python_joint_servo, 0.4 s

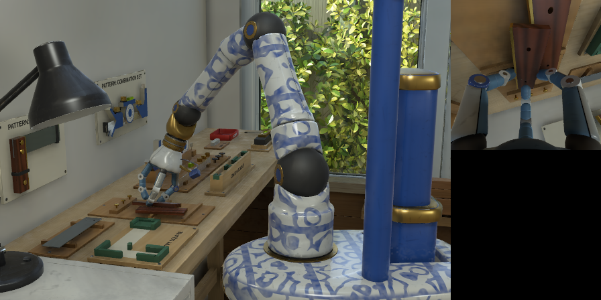R joints 76 28 26 111 16 32 -98, 400 -342 35, 40 4 -92, 79 50 36, 33, tips 0 -28 146, 23 16 146, -15 9 144. Torso joints 480. Camera 288 1260 533, -5 -97 -22, -100 6 -1
arm.servo_j([1.333, 0.484, 0.446, 1.943, 0.280, 0.562, -1.712])
arm.gripper.move(0.033)
arm.move_thumb(0.000, -0.028, 0.146)
arm.move_index(0.023, 0.016, 0.146)
arm.move_middle(-0.015, 0.009, 0.144)
torso.move(0.480)

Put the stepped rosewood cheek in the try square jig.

arm.servo_j([1.337, 0.464, 0.446, 1.948, 0.270, 0.571, -1.723])
arm.gripper.move(0.018)
arm.move_thumb(0.000, -0.021, 0.145)
arm.move_index(0.017, 0.007, 0.143)
